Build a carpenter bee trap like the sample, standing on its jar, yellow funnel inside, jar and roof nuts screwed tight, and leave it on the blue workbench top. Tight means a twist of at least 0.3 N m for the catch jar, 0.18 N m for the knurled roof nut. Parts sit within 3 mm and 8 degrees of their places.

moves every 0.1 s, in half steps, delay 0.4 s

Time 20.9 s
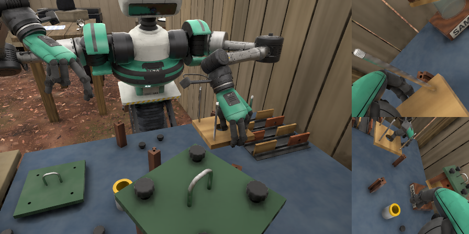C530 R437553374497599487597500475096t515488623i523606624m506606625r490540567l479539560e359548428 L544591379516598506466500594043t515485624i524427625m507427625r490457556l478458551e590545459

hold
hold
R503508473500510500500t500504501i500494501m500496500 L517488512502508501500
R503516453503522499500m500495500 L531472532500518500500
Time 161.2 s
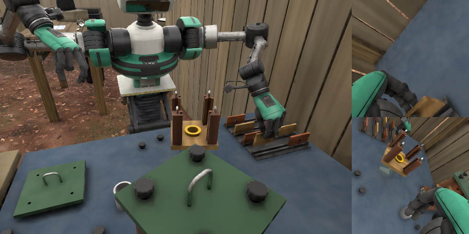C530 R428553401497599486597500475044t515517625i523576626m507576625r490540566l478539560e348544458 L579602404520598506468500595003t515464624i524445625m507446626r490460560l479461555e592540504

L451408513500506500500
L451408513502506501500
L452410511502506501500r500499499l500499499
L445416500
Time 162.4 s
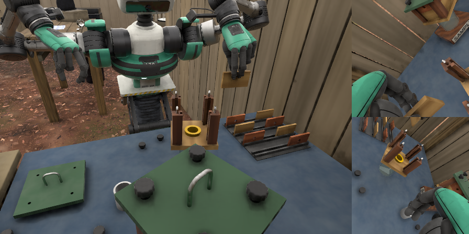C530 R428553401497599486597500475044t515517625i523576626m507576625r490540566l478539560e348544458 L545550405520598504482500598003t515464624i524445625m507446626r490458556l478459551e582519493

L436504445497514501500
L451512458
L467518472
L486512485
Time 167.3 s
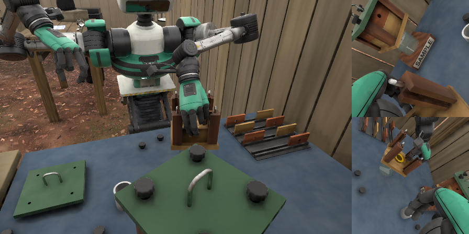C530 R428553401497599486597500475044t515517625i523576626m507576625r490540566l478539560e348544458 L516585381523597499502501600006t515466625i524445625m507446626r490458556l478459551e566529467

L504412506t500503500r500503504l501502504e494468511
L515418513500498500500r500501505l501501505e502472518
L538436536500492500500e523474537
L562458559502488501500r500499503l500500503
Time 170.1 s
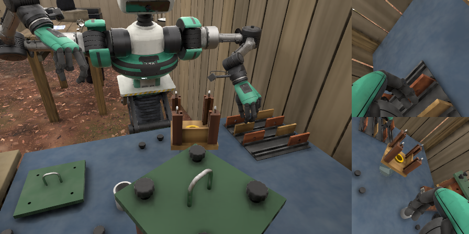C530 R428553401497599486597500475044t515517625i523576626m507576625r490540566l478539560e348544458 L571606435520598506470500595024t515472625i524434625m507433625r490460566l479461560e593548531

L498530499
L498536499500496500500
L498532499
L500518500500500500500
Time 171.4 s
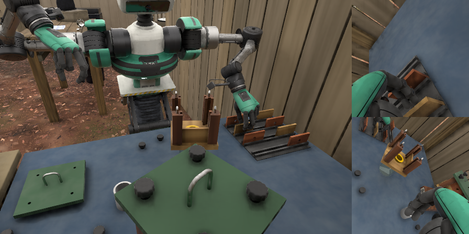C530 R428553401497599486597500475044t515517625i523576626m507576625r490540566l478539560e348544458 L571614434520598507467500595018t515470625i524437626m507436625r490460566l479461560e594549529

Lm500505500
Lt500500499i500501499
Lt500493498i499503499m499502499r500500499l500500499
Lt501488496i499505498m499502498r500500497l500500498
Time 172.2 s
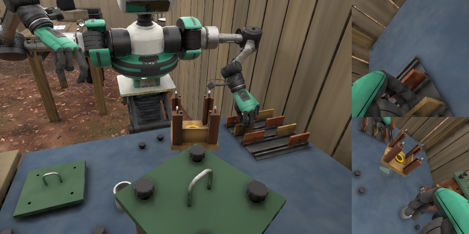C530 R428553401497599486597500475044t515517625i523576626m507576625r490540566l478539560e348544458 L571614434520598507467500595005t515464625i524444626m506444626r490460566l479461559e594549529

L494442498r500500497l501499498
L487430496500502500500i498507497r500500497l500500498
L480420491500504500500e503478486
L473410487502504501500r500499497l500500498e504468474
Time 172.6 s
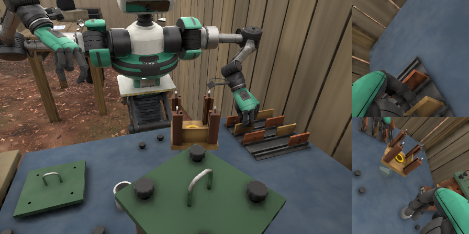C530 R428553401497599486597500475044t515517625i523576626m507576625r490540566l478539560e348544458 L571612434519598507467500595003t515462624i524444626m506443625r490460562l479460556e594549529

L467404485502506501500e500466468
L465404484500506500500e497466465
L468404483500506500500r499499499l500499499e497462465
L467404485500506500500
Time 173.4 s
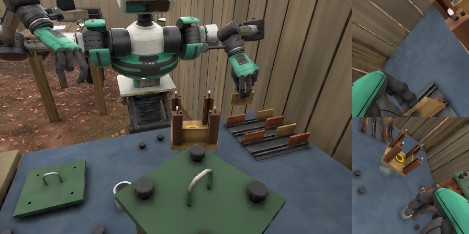C530 R428553401497599486597500475044t515517625i523576626m507576625r490540566l478539560e348544458 L561575429520598505473500596003t515462624i524444626m506443625r490459557l478459552e593538522

L429440466500510500500e472444440
L419460460500514500500e467450436
L411480457500516500500e463458433
L407492456500518500500
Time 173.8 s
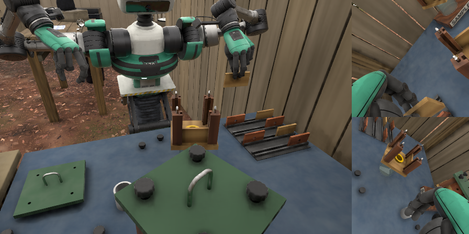C530 R428553401497599486597500475044t515517625i523576626m507576625r490540566l478539560e348544458 L552556425520598505478500597003t515462624i524444626m506443625r490457556l478458551e591529513

L409498457500516500500
L415502459499514502500
L429506466497510501500
L455518478497508501500e476492471
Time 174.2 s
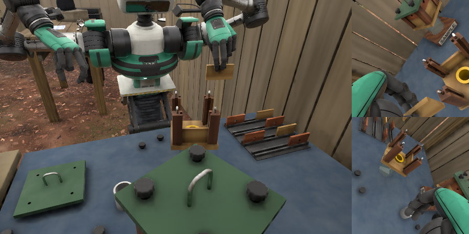C530 R428553401497599486597500475044t515517625i523576626m507576625r490540566l478539560e348544458 L534549417521598503488499599003t515462624i524444626m506443625r490457556l478458551e584518499

L476518490
L492510497
L500502500500500500500
hold
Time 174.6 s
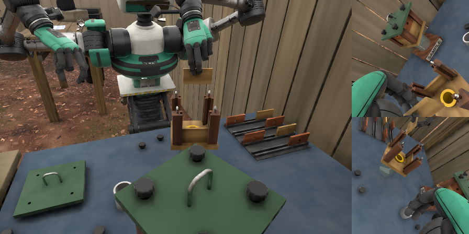C530 R428553401497599486597500475044t515517625i523576626m507576625r490540566l478539560e348544458 L517550408521598501497499600003t515462624i524444626m506443625r490457556l478458551e575514485

hold
L500502500496496501500
L499506502493494502500
L501514503493494502500
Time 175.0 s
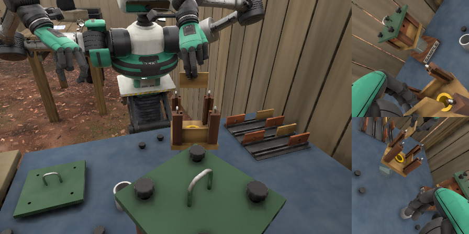C530 R428553401497599486597500475044t515517625i523576626m507576625r490540566l478539560e348544458 L515552408521598501498500600003t515462624i524444626m506443625r490457556l478458551e573513483

L502520501496494501500
L502524501
L500526500
L500518500
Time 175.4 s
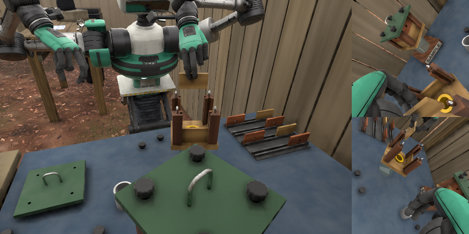C530 R428553401497599486597500475044t515517625i523576626m507576625r490540566l478539560e348544458 L515553408520598498495503600003t515462624i524444626m506443625r490457556l478458551e574514484

hold
hold
hold
hold
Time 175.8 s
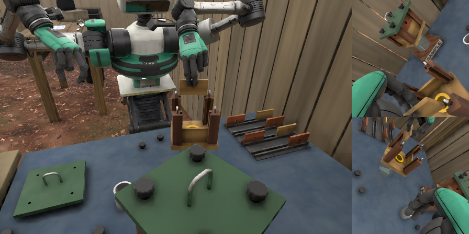C530 R428553401497599486597500475044t515517625i523576626m507576625r490540566l478539560e348544458 L515558408520598497493504600003t515462624i524444626m506443625r490457556l478458551e575515483

hold
L498500499t502488496
L497504501
L499508502
L500508500
L500508500
L500508500
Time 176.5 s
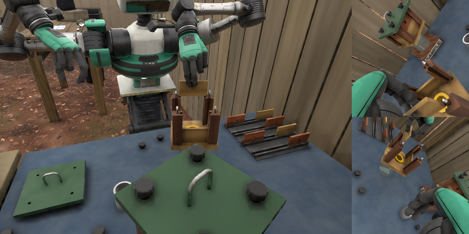C530 R428553401497599486597500475044t515517625i523576626m507576625r490540566l478539560e348544458 L515558407520598497493504600003t515462624i524444626m506443625r490457556l478458551e575516483

L499508502
hold
L500500500
hold
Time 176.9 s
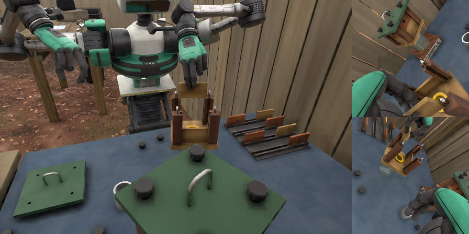C530 R428553401497599486597500475044t515517625i523576626m507576625r490540566l478539560e348544458 L515560408520598497493504600003t515462624i524444626m506443625r490457556l478458551e575516483

hold
L500522500
L500544500
L502556501e504514495
L502556501
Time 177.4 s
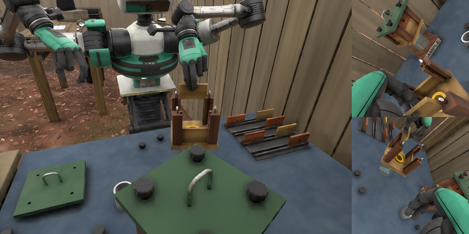C530 R428553401497599486597500475044t515517625i523576626m507576625r490540566l478539560e348544458 L515561408520598497493504600003t515462624i524444626m506443625r490457556l478458551e575517483

L499558502
L499558502
L500552500
L501544498
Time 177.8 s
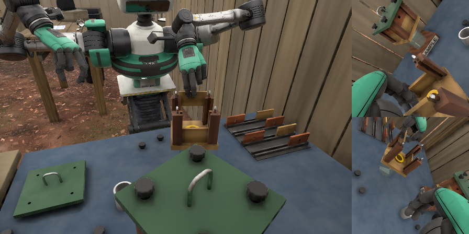C530 R428553401497599486597500475044t515517625i523576626m507576625r490540566l478539560e348544458 L515569407520598497493504600003t515462624i524444626m506443625r490457556l478458551e576519482

L500526500
hold
hold
hold
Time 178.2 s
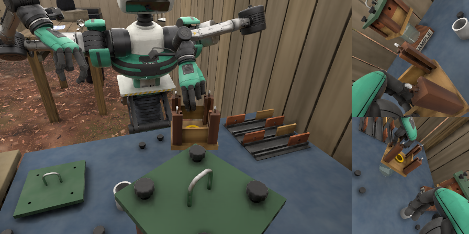C530 R428553401497599486597500475044t515517625i523576626m507576625r490540566l478539560e348544458 L515581408520598497493504600003t515462624i524444626m506443625r490457556l478458551e576524480

Lt501494498i499503499m500503499
L500500500502500501500t499500500i500501500m500501500
Lt500501500i500499500m500499500
L500494500t500501500i500498500m500498500
L500472500t500502500i500497500m500497500e499482508
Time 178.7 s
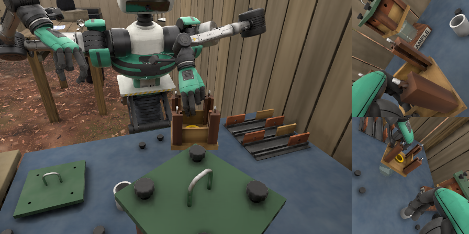C530 R428553401497599486597500475044t515517625i523576626m507576625r490540566l478539560e348543458 L515584408520598497493504600003t515462624i524444626m506443625r490457556l478458551e576525479

L500444500t500502500i500497500m500497500
L499422502t500508500i500492500m500492500r500502504l501502502
L501412503r500501504l500501503
L509416510r500502507l501502506
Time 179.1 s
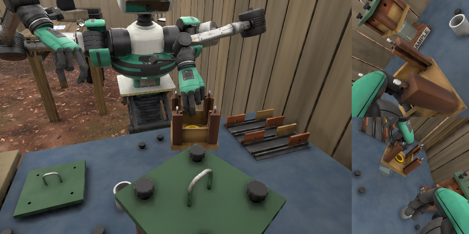C530 R428553401497599486597500475044t515517625i523576626m507576625r490540566l478539560e348544458 L515583408520598498493503600007t515465625i524442626m507442625r490457556l478458551e576525479

L523428520500498500500l500501504e510478533
L547456543500496500500r500500503e528492556
L569484563501494498500r500500502l500500502e546512577
L583500574503492499500r500500502e552530589
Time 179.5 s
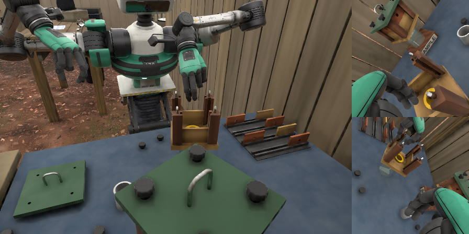C530 R428553401497599486597500475044t515517625i523576626m507576625r490540566l478539560e348544458 L515567408520598498493504600022t514472625i524435626m507434625r490458559l478459553e576520482

L585500573502492501500e548538596
L588502570503494499500r500500502l501500501e540544600
L591500562503494499500
L595500555503492499500
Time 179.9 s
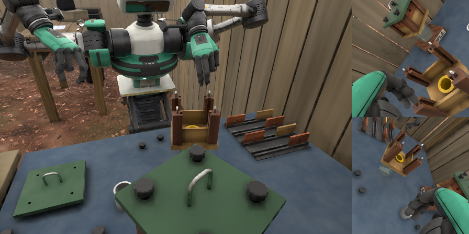C530 R428553401497599486597500475044t515517625i523576626m507576625r490540566l478539560e348544458 L527559418520598498490504599024t515473625i524434626m507433625r490459564l478460558e582518493

L600502546503492499500l500500501
L604506535503492499500
L606514525503492499500
L603530514503492499500
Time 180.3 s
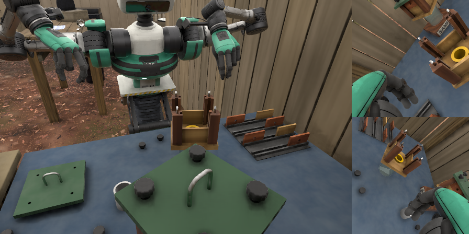C530 R428553401497599486597500475044t515517625i523576626m507576625r490540566l478539560e348544458 L546559432520598500485503599024t514473625i524434626m507433625r490459566l479461559e591528514

L597546505503492499500
L590562496501494498500
L582572489501494498500
L576578488500494500500
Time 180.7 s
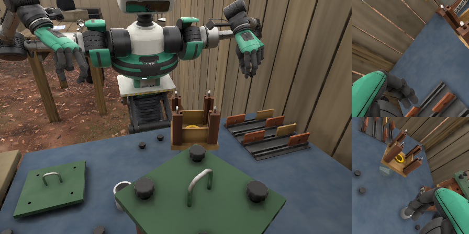C530 R428553401497599486597500475044t515517625i523576626m507576625r490540566l478539560e348544458 L568562439520598502480502598024t514473625i524434626m507433625r490459566l479461560e593540531

L575580485500496500500
L573580484500496500500
L573580484499494497500
L569578483499494497500
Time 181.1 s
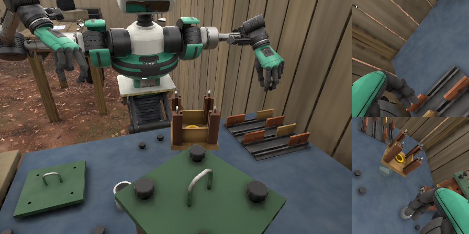C530 R428553401497599486597500475044t515517625i523576626m507576625r490540566l478539560e348544458 L587575438520598505475500597024t514473625i524434626m507433625r490459566l479461560e592547539

L562574485
L539564490
L516550495
L503528499
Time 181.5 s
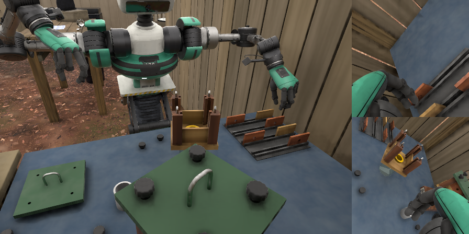C530 R428553401497599486597500475044t515517625i523576626m507576625r490540566l478539560e348544458 L603593434520598506471500596024t514473625i524434626m507433625r490459566l479461560e592549540

hold
L498500499500498500500
hold
hold
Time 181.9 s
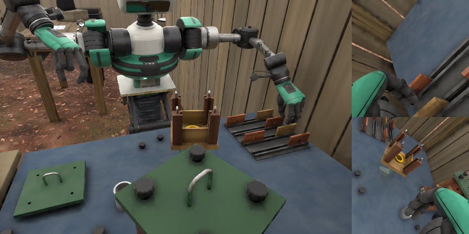C530 R428553401497599486597500475044t515517625i523576626m507576625r490540566l478539560e348544458 L610606433520598507471499596024t514473625i524434626m507433625r490459566l479461560e592549538

hold
hold
L506514496500498500500
L510530491500494500500
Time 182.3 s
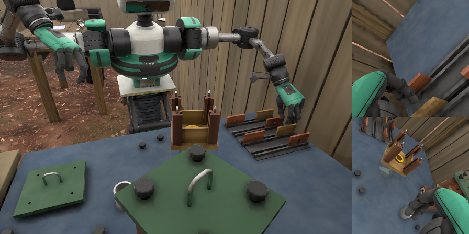C530 R428553401497599486597500475044t515517625i523576626m507576625r490540566l478539560e348544458 L610606433520598507470500595024t514473625i524434626m507433625r490459566l479461560e592549538

L507538492
L503532497
L500518500
L500506500
hold
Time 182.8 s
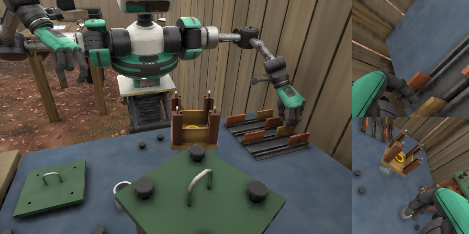C530 R428553401497599486597500475044t515517625i523576626m507576625r490540566l478539560e348544458 L611609432520598507468500595024t514473625i524434626m507433625r490459566l479461560e593549536

hold
hold
hold
Lt501494500i500506500m500505500
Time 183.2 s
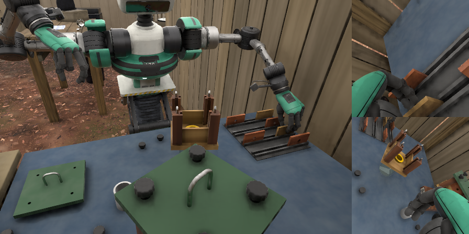C530 R428553401497599486597500475044t515517625i523576626m507576625r490540566l478539560e348544458 L612614431520598507467500595024t514473625i524434626m507433625r490459566l479461560e593549534

hold
Lt500494500i500507500m500506500
Lt500494500i500507500m500506500
Lt500495500i500507500m500506500
Lt500494500i500507500m500506500
Lt500499500i499502499m500506500
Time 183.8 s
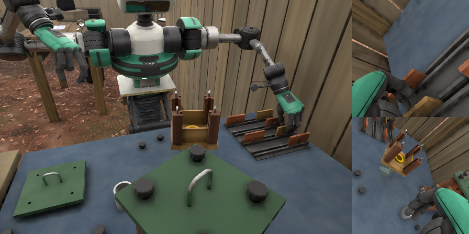C530 R428553401497599486597500475044t515517625i523576626m507576625r490540566l478539560e348544458 L612614431520598507467500595016t515469625i524438626m507437626r490459566l479461560e593549534

Lt500496498i499505498m499502499
Lt501491497i498507497m499502498r500500498l500500499
Lt501484495m499502498r500500497l500500497
L499486502t502482495i499505498m500504498l501500497
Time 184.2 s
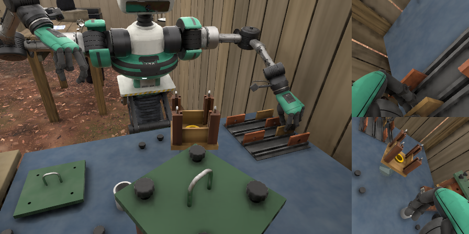C530 R428553401497599486597500475044t515517625i523576626m507576625r490540566l478539560e348544458 L612614431520598507467500595005t515464625i525444627m507443626r490459566l479461560e593549535

L499462502t502483495i499505498r500500497
L497438501t501485495r500500497l501499498
L492424499500504500500l500500498
L487414496500506500500t503485495i499504498m499505497r500500497l500500498
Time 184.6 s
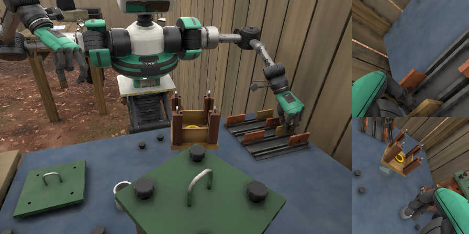C530 R428553401497599486597500475044t515517625i523576626m507576625r490540566l478539560e348544458 L612614431520598507467500595004t515466625i524447626m506446625r490459565l478460559e593549534

L483404494500508500500i499503498l500500498
L481398494500510500500
L481396494500512500500t504485495i499503498r500499497l500499498
L481396494502510501500
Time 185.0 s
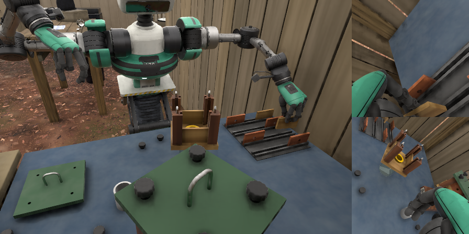C530 R428553401497599486597500475044t515517625i523576626m507576625r490540566l478539560e348544458 L611602431520598507468500595003t513465625i524448626m506445625r490459561l479460555e593549536

L481396494502510501500
L473398491500510500500i499503498r500499498l500499498
L466402489500510500500
Re502500501 L450414485500520500500e500466468
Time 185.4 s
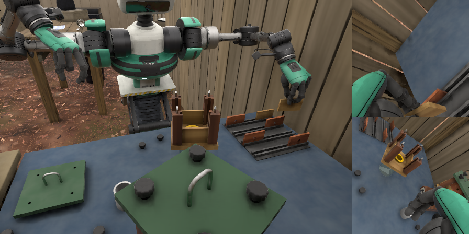C530 R428553401497599486597500475044t515517625i523576626m507576625r490540566l478539560e348544458 L607581430520598505475500597003t513465625i524448626m506445625r490459559l479460553e593546535

L433432480500534500500
L420454475500544500500
L409478469500550500500
L403490467500552500500
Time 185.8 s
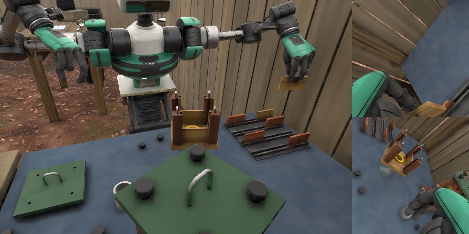C530 R428553401497599486597500475044t515517625i523576626m507576625r490540566l478539560e348544458 L602559428521598504482500598003t514465625i523448626m506445625r490458556l478458551e593542529

L401498469500552500500
L399500468499552502500
L400500466499550502500e494482456
L401500467500550500500t505484495r499499500e491476453
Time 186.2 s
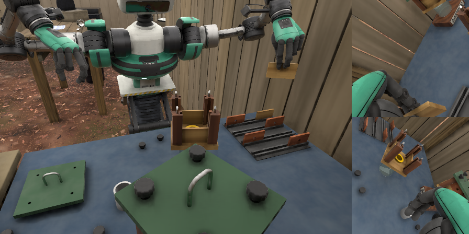C530 R428553401497599486597500475044t515517625i523576626m507576625r490540566l478539560e348544458 L585549423521598497513500599003t514465625i523448626m506445625r490458556l478458551e593536523

L401500467500550500500e489482446
L401500467499550502500e486488436
L401502467499550502500e482492433
L403500467499550502500e476488428
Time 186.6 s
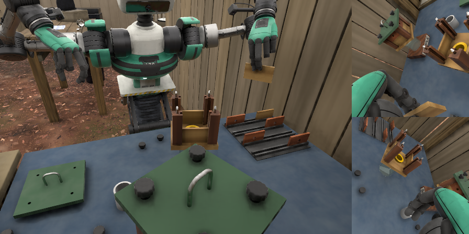C530 R428553401497599486597500475044t515517625i523576626m507576625r490540566l478539560e348544458 L563549416519598490549500587003t514465625i523448626m506445625r490458556l478458551e592533514

L401502467500552500500e469488424
L403500467500552500500
L407500469500554500500
L411500470499550502500
